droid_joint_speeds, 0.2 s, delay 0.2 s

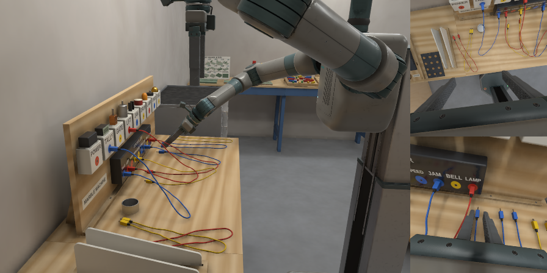R joints 66 54 -93 99 24 -47 75, 740 -357 52, 71 -1 -71, -1 -100 0, 24. L joints 116 44 -88 107 -66 103 -114, 532 227 456, 0 0 -100, 0 -100 0, 128. Torso joints 785. Base. Camera 439 1114 583, 8 -95 -31, -100 -8 1

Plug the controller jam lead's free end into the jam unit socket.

[0.00, 0.00, 0.00, 0.00, 0.00, 0.00, 0.00, 0.81, 0.00, 0.00, 0.00, 0.00, 0.00, 0.00, 0.00, 0.00, 0.000, 0.000, 0.000, 0.00]
